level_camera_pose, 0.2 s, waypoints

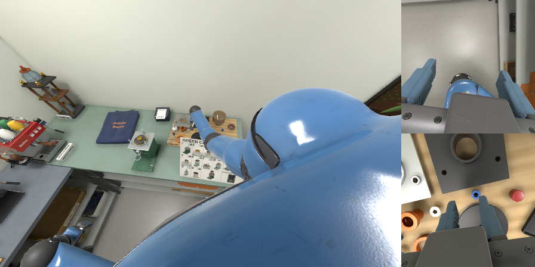R -24 838 668, 5 97 26, 98 0 -18, 34. L -517 716 -38, -32 94 12, 37 1 93, 94. Base. Head -38 55. Camera 1729, 0 82 57, 100 0 0
R494709417505597526598500482034 L371679240468594512537501593094 B500500500 E500500

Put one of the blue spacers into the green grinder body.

R497714418505596528599499484034
